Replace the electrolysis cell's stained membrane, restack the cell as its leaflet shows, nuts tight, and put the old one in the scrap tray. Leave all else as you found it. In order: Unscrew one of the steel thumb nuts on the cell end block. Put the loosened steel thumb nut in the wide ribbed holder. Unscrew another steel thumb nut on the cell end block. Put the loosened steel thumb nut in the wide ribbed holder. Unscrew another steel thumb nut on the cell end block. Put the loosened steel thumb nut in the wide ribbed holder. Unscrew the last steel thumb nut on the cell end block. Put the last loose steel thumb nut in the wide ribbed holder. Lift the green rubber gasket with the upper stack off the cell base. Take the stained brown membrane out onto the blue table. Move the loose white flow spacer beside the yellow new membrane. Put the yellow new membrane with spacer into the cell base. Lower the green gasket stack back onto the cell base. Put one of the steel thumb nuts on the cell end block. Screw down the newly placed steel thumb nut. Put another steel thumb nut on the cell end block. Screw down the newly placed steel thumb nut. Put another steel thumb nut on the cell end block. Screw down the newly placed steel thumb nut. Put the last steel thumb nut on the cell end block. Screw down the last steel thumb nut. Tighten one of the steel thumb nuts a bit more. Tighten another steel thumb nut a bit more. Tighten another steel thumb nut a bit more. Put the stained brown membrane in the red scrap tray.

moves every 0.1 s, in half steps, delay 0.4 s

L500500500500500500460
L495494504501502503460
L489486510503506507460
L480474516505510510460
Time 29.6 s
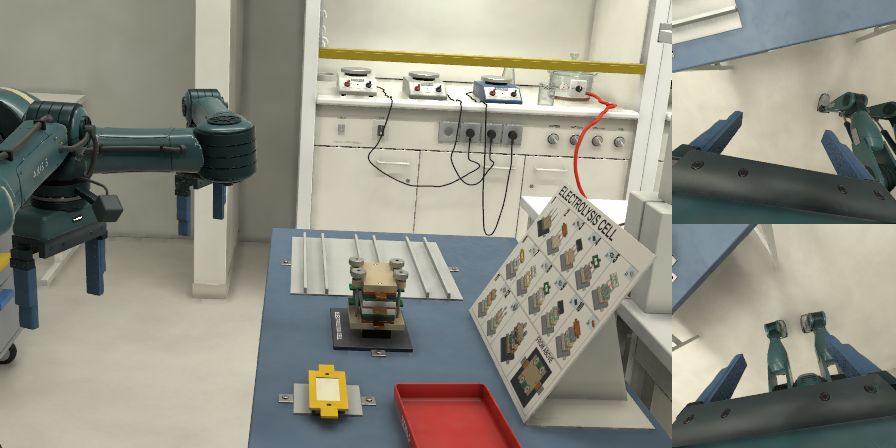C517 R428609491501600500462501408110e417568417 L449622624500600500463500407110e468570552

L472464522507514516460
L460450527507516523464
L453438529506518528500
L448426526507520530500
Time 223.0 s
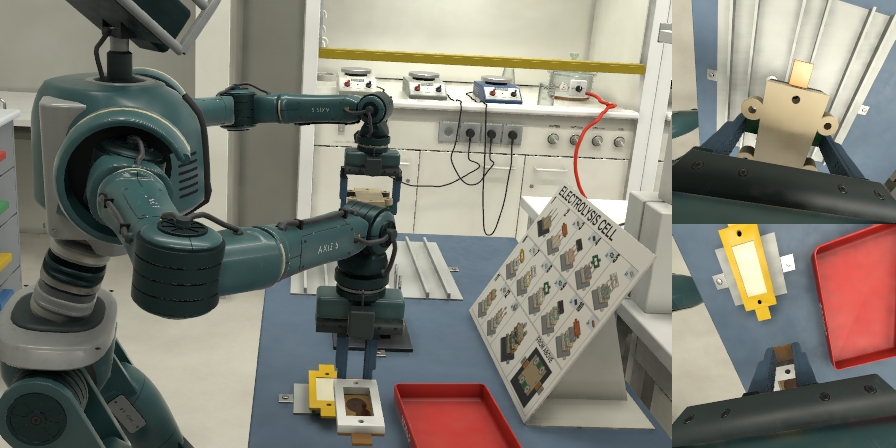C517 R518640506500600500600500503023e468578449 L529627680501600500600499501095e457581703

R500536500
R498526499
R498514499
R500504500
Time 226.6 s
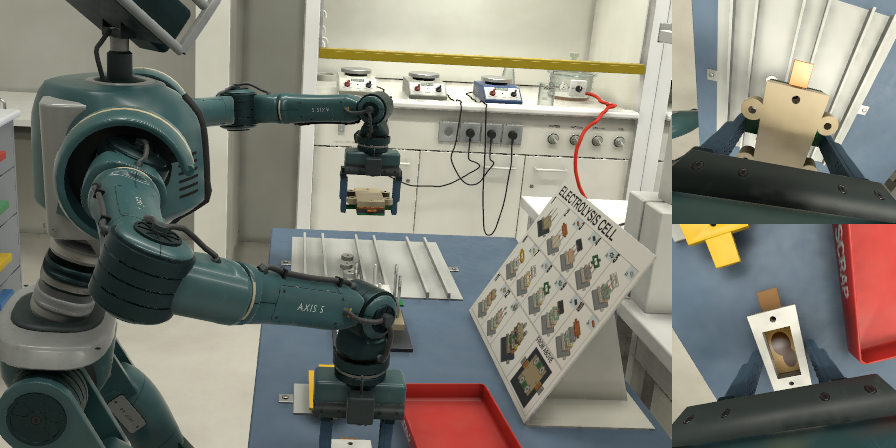C517 R518658488500600500600500503056e460579446 L529627680501600500600499501095e457581703

R499450509
R495444527
R491456551
R486478574
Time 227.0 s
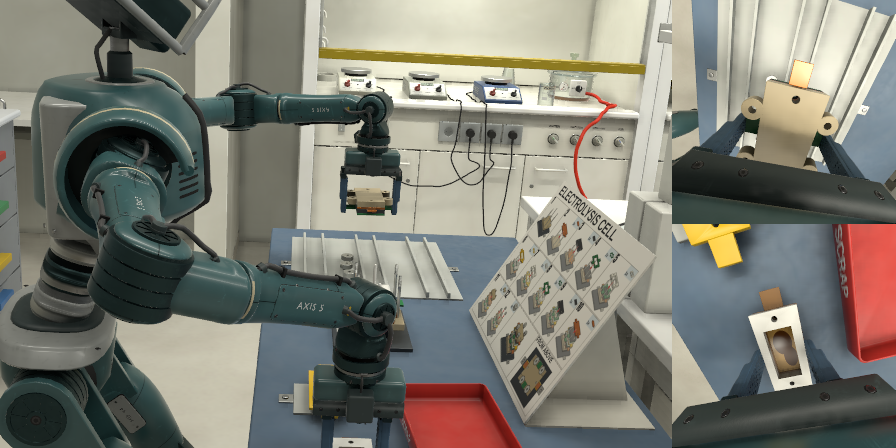C517 R518657488500600500600500503055e460579446 L529627680501600500600499501095e457581703

R482494588e551510516
R482498593
R482498593
R479500593
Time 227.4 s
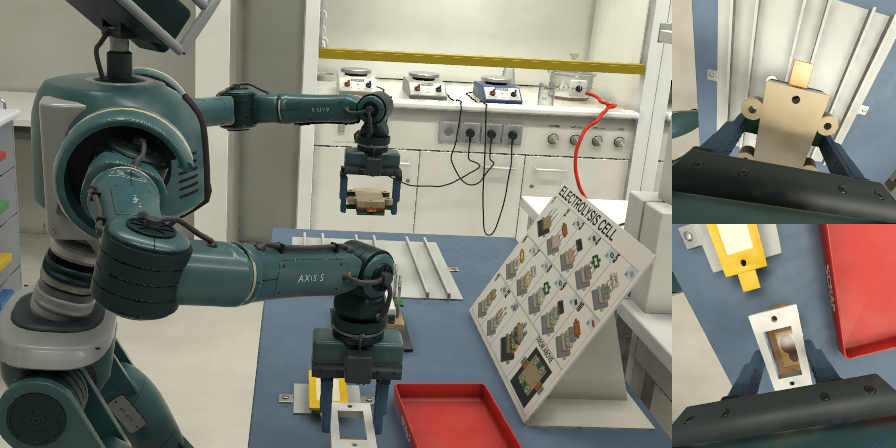C517 R517647496500600500600500503055e460578446 L529627680501600500600499501095e457581703

R482500593
R482500593
R483506579
R488516556e546512539
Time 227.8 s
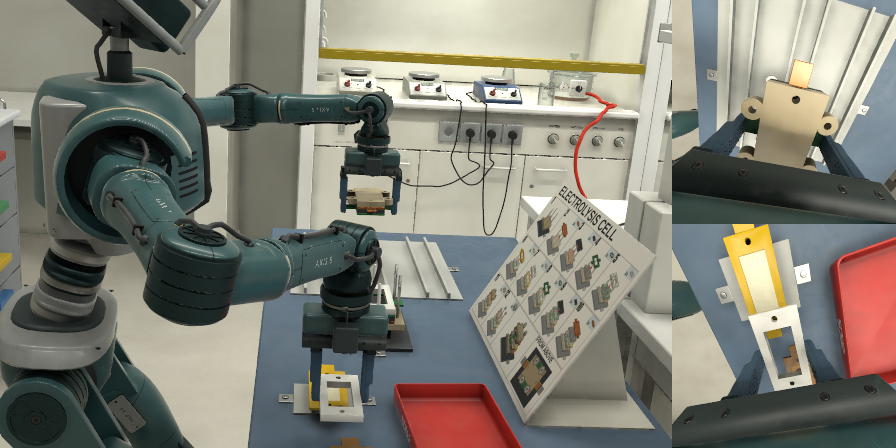C517 R513647515500600500600500503055e472581451 L529627680501600500600499501095e457581703

R494520529
R500510512
hold
hold
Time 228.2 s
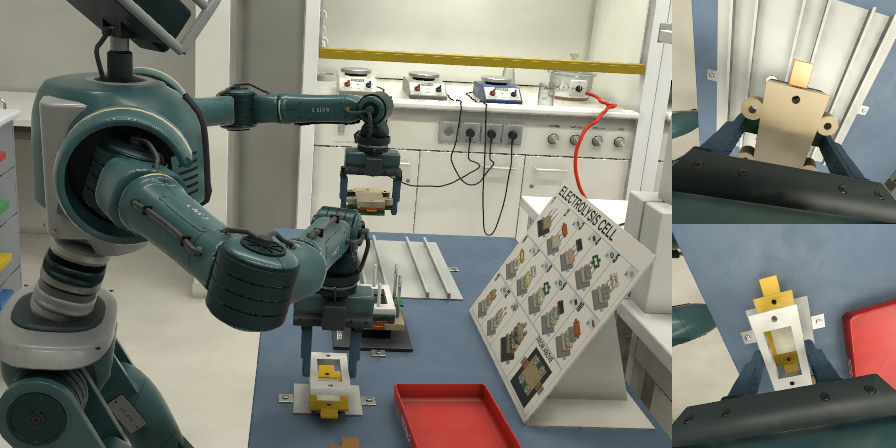C517 R509648533500600500600500503055e486586460 L529627680501600500600499501095e457581703

hold
hold
R498500499
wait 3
R503510499499500502500
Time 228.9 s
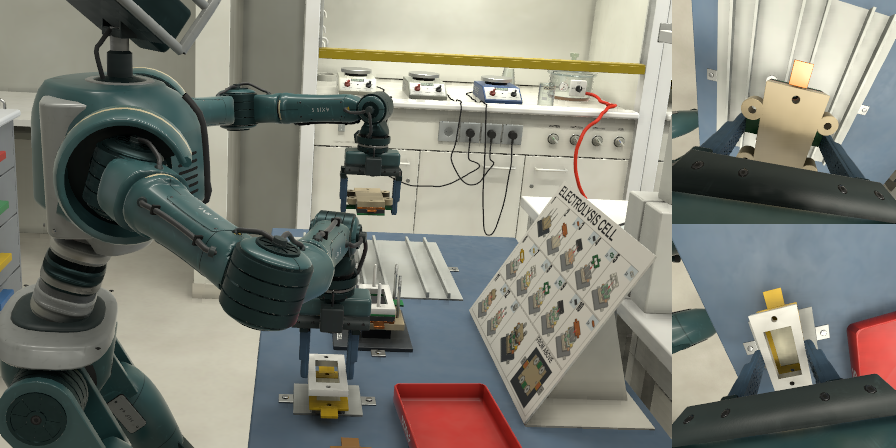C517 R509650536500600501600500503055e489587463 L529627680501600500600499501095e457581703

R506522499
R503524499
R501518498
hold
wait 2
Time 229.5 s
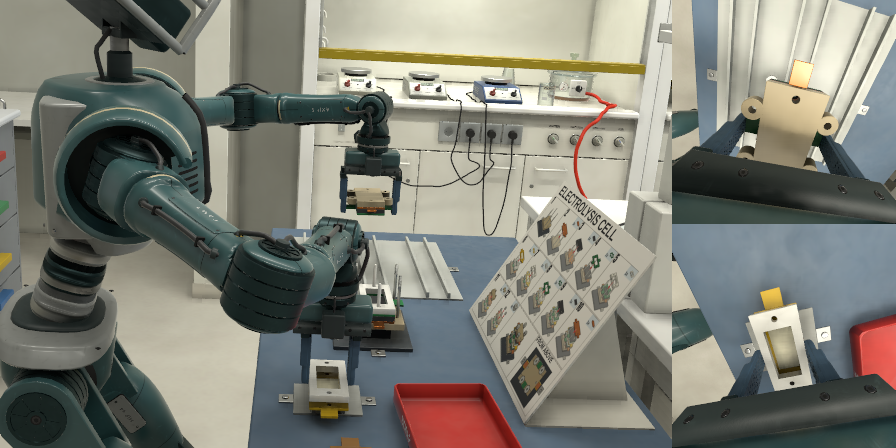C517 R510653536499600500600501503055e490588463 L529627680501600500600499501095e457581703

R498502499499500502520
hold
hold
R500500500
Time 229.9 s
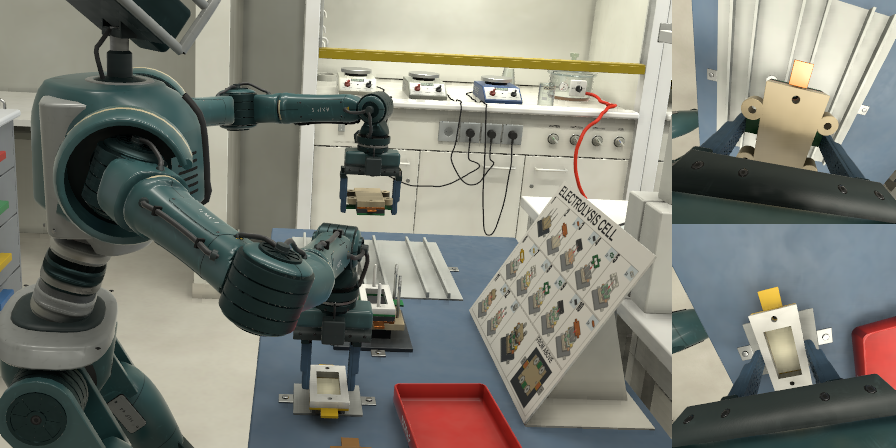C517 R510654535500600500600500503055e489588463 L529627680501600500600499501095e457581703

hold
hold
R500500512
R499500532
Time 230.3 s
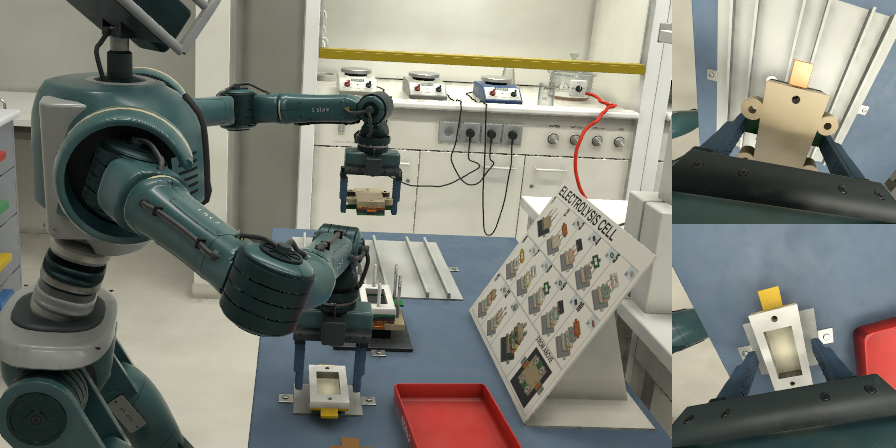C517 R510655535499600500600501503075e490589464 L529627680501600500600499501095e457581703

R499500554
R500500564
R499504561
R497508553
R498510537
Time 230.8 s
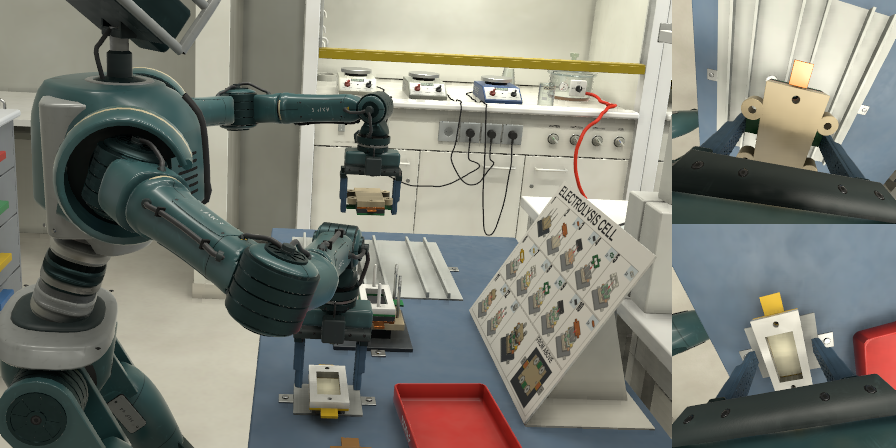C517 R510655538499600500600501503075e492589466 L529627680501600500600499501095e457581703

hold
hold
hold
hold
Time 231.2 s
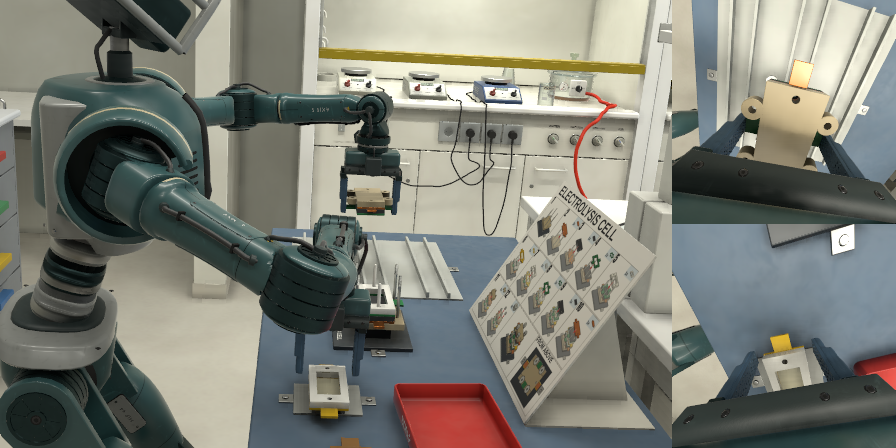C517 R509655551499600500600501503075e500593476 L529627680501600500600499501095e457581703

hold
R500500500500500500460
R500500500500500500460
R500500500500500500460
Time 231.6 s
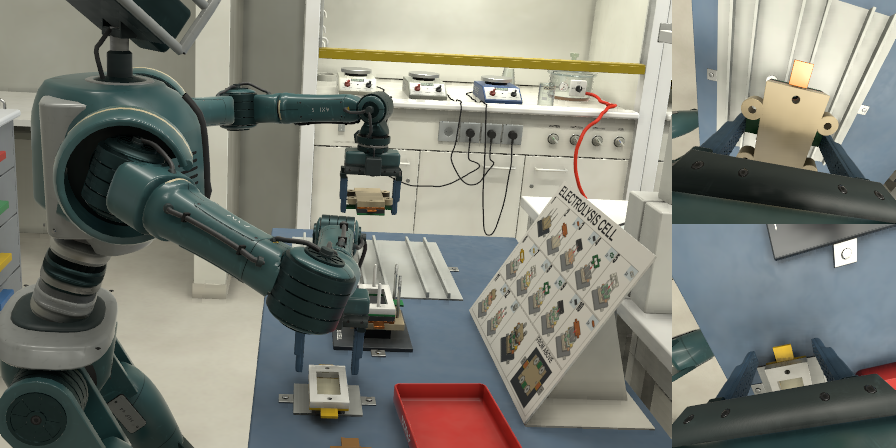C517 R509656553499600500600501503075e501594478 L529627680501600500600499501095e457581703

R498500499500500500460
R498500499501500498460
R500500500500500500460
R500500500500500500465
hold
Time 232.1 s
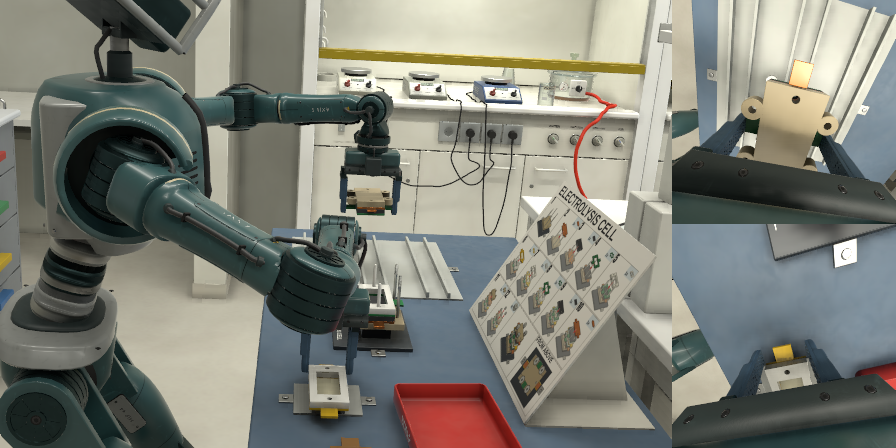C517 R509656553499600500600501503053e501594478 L529627680501600500600499501095e457581703

hold
hold
R500490500
R500474500
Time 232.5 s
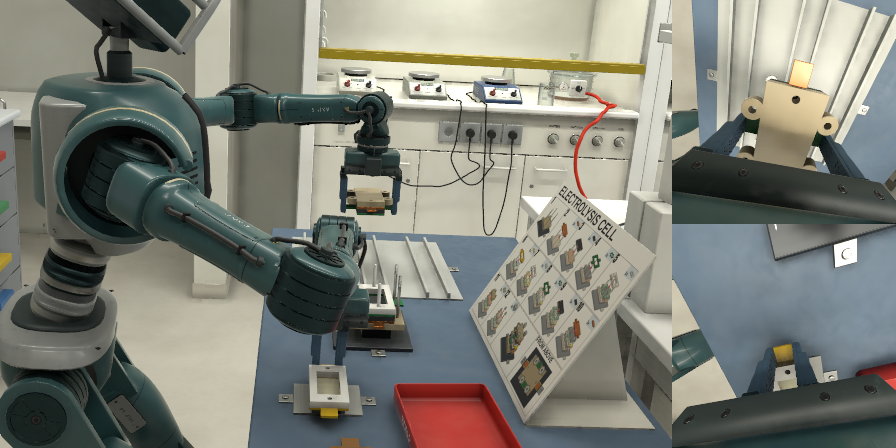C517 R509656553499600500600501503023e501594478 L529627680501600500600499501095e457581703

R503454507
R507440516498500499500
R512436534
R520434551e536470551
R524434563e539470565
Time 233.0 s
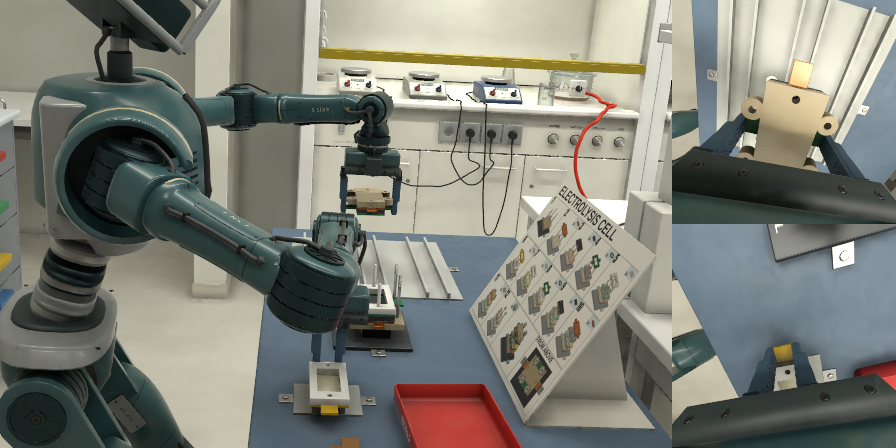C517 R509654553499600500600501503023e501593478 L529627680501600500600499501095e457581703

R526436568e537468568
R525444573
R528452579
R527466585
